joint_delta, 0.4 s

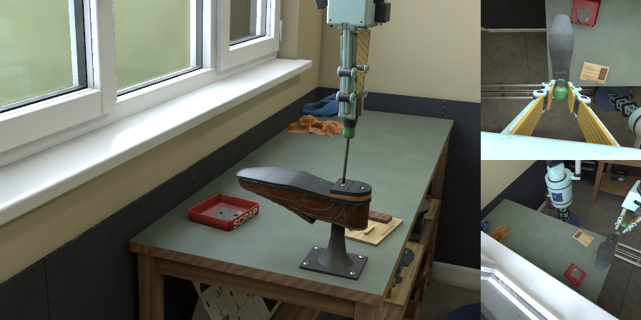R joints -45 38 88 1 54 -113, 626 593 1144, -1 1 -100, -40 -92 0, 31. Torso joints 213. Base. Camera 692 1876 1429, 12 -94 -31, -99 -13 2

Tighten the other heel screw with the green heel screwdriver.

R500506502500493501469 B500500500
